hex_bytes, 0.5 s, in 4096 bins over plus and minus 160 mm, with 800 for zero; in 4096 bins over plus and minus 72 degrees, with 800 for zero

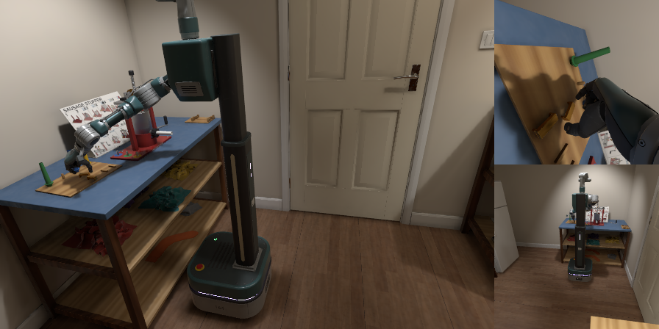R -787 548 1194, -4 91 42, -99 0 -10, 37, tips 15 11 124, 15 82 125, 6 44 74, -10 40 66, -21 39 60. Base. Camera 1349, -3 43 90, 100 7 0

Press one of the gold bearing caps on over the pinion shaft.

7FA7FC8CD800800800A5A8078237FE8067D47FB800800800800800800800800800800800800
